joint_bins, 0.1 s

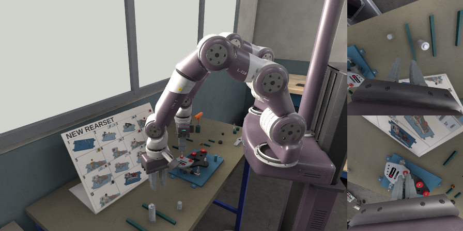R joints -32 25 31 89 3 34 -168, 400 34 109, -1 3 -100, 32 -95 -3, 9. L joints 13 27 26 98 0 29 -61, 432 277 101, 0 0 -100, 73 68 0, 27. Torso joints 731. Base. Camera 228 864 623, 23 -89 -39, -97 -25 0

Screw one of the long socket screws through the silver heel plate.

128 129 129 128 128 127 128 0 128 128 128 128 128 128 128 72 128 128 128 128
